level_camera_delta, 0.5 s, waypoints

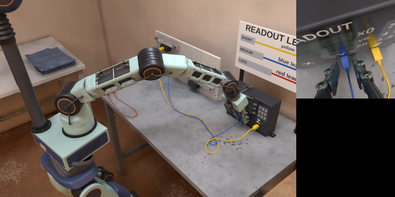R 377 860 1038, 37 90 24, 55 0 -83, 30. Base. Camera 919, -5 56 82, 100 8 0

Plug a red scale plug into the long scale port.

R443426502501488503490 B500500500
